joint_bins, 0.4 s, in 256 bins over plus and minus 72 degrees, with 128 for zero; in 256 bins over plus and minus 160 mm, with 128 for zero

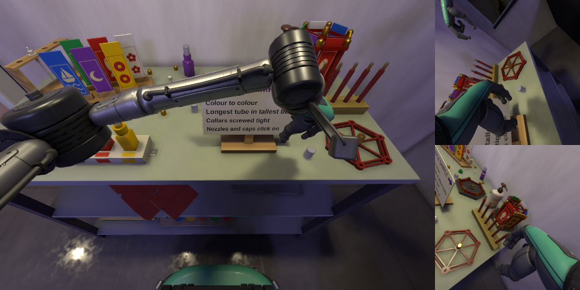R joints 79 65 -22 64 82 -98 -37, 539 -526 1050, -1 0 -100, 87 49 -1, 38, tips 15 20 124, 23 73 125, 6 73 125, -10 40 66, -21 39 60. L joints 87 7 -75 103 54 -76 19, 433 -175 918, 21 9 -97, -37 93 0, 39, tips 15 -20 124, 24 -74 126, 6 -73 125, -10 -40 67, -21 -39 60. Torso joints 182. Base. Head 0 40. Camera 171 0 1219, 61 0 -79, 0 -100 0

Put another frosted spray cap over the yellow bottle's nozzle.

128 128 128 128 128 128 128 102 128 128 128 128 128 128 128 128 128 128 128 128 128 128 128 136 108 114 96 138 151 109 103 128 128 128 128 128 128 128 128 128 128 128 127 128 128 128 128 128 128 128 128 128
